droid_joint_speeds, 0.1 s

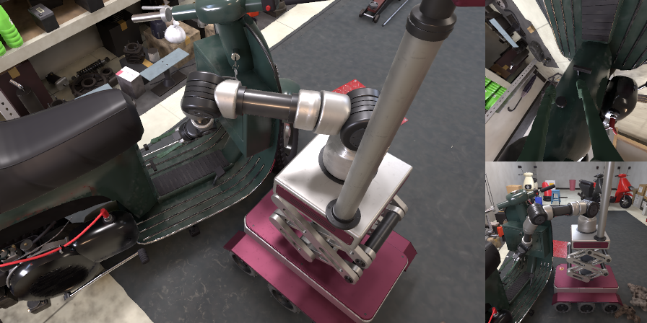R joints -35 82 -30 94 -28 -54 -10, 677 228 514, 61 46 -64, -79 28 -55, 45. Torso joints 36. Camera -135 646 1613, 39 -44 -81, -75 -66 0

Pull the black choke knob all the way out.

[0.02, -0.03, -0.01, -0.03, -0.05, 0.03, 0.04, 0.53, 0.000]
